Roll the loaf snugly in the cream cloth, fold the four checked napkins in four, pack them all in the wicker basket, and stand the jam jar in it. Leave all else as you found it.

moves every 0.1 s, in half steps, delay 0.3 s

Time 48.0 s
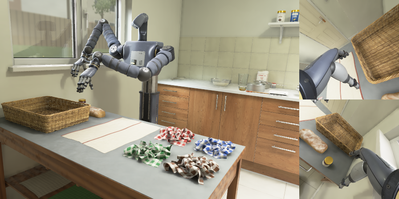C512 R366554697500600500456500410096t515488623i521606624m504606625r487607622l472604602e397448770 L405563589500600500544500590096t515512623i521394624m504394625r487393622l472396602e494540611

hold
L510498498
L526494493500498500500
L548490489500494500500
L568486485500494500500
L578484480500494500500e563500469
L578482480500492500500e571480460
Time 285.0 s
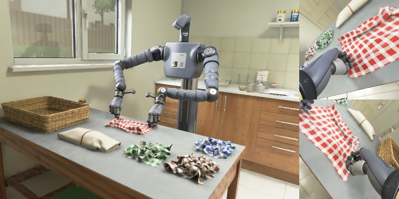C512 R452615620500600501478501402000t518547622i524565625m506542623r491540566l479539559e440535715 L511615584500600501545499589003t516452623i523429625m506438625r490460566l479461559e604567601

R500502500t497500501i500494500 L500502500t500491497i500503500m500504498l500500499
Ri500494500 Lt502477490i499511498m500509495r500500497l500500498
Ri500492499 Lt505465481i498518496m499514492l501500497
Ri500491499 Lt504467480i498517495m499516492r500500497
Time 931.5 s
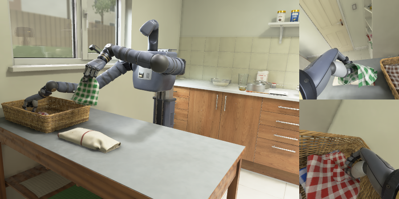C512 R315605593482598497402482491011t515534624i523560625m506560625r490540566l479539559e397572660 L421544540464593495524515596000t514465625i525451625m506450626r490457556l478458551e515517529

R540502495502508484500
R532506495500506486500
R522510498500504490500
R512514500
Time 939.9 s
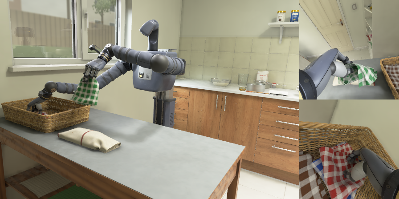C512 R324612591500600500400500499044t515520624i524579625m506579625r490540564l479540558e399572655 L421544540464593495524515596000t514465625i525451625m506450626r490457556l478458551e515517529

R500500500500502498500t500495500i500504500m500505500
R500498500t500492500i500508500m500509500
R498498500t500496500i500504500m500505500
R496498500t500490500i500510500m500511500
R494498500t500484499i500516499m500519499
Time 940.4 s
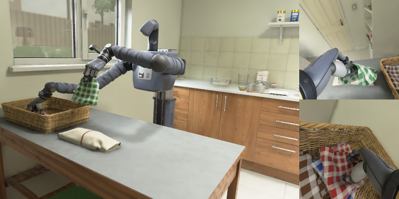C512 R324612591500600500400500499057t515511624i524583626m506583625r490540566l479540559e399572654 L421544540464593495524515596000t514465625i525451625m506450626r490457556l478458551e515517529

R494500500t500483499i500516499m500523499
R494502500t500488498m500513499
R494500500t500496499m500502500
R494498500m500497501
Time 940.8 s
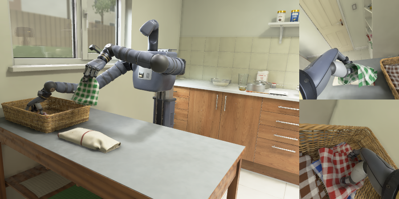C512 R323612591501600500400501500076t515502625i524593626m506593626r490540566l479540559e399571654 L421544540464593495524515596000t514465625i525451625m506450626r490457556l478458551e515517529

R494500500m500497500
R494500500m500498500
R494500500
R494500500
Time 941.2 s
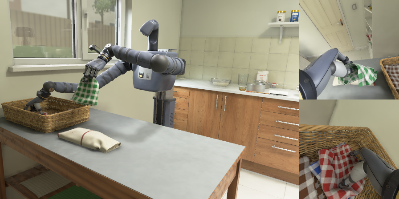C512 R322612591501600500400501500096t515488623i524604625m506608625r490540566l479540559e398570653 L421544540464593495524515596000t514465625i525451625m506450626r490457556l478458551e515517529

R494500500
R496500500
R496500500
R496500500
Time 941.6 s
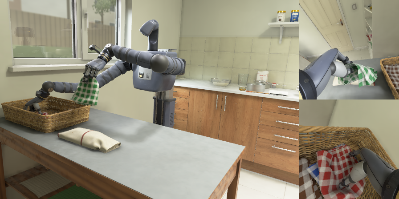C512 R320612591501600500400501500096t515488623i524604625m506607625r490540566l479540559e398569652 L421544540464593495524515596000t514465625i525451625m506450626r490457556l478458551e515517529

R496498500
R496498500
R494500500
hold
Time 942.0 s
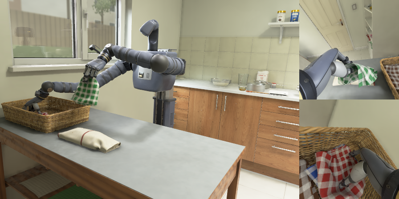C512 R319612591501600500400501500096t515488623i524604625m506606625r490540566l479540559e398569652 L421544540464593495524515596000t514465625i525451625m506450626r490457556l478458551e515517529

R496500500
R496500500
hold
hold
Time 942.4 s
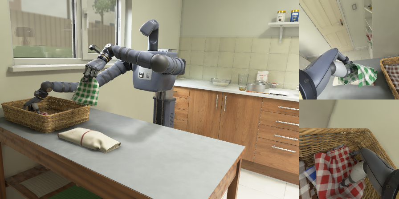C512 R318612591501600500400501500096t515488623i524604625m506606625r490540566l479540559e397568651 L421544540464593495524515596000t514465625i525451625m506450626r490457556l478458551e515517529

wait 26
R500492500
R500484500500500502500
R502474502
R504470504t500509501i500496500m500495500
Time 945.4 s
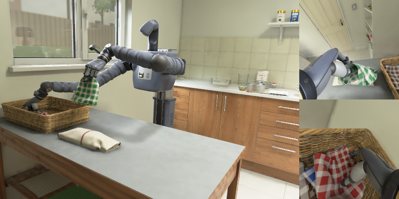C512 R318612591501600500400501500096t515488623i524604625m506606625r490540566l479540559e397567651 L421544540464593495524515596000t514465625i525451625m506450626r490457556l478458551e515517529

R504464504500498500500i500490500m500488500
R506460504500496500500t500508501i500492500
R510454506502494500500t500505500i500500499m500495500
R514452508502492500500t500502500i500503499
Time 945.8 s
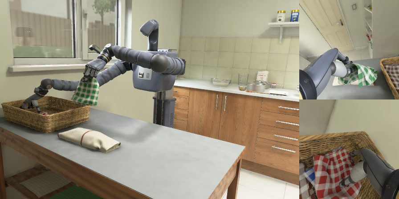C512 R318606591500600500400500500094t515493624i524600626m506603625r490540566l479540559e397567652 L421544540464593495524515596000t514465625i525451625m506450626r490457556l478458551e515517529

R514450508500492500500t500507501i500499500m500497500r500500499
R512452508500492500500t500501500m500499500r499500500
R510460506500494500500t500499500i500498500
R508470504500496500500
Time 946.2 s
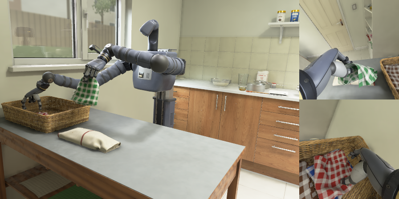C512 R320596593500600501400500495082t515499624i524597625m506595625r490540566l479540559e396567654 L421544539464593495524515596000t514465625i525451625m506450626r490457556l478458551e515517529

R504484502
Rr501500500
hold
hold
